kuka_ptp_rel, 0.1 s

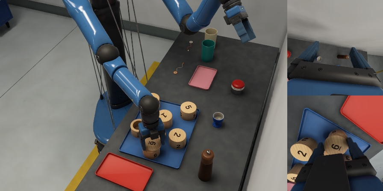R joints -5 54 35 -1 -85 15, 729 -170 71, 8 -2 -100, -19 -98 0, 74. L joints 3 54 100 0 -105 -143, 737 255 450, 75 4 -66, 44 -77 45, 94. Torso joints 651. Camera 1418 -508 1146, -64 29 -71, 47 88 -6

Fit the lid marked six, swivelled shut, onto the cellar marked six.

R: PTP_REL {A1 0.24, A2 -0.12, A3 0.20, A4 0.35, A5 0.03, A6 -4.15}
R: GRIP(61.7)
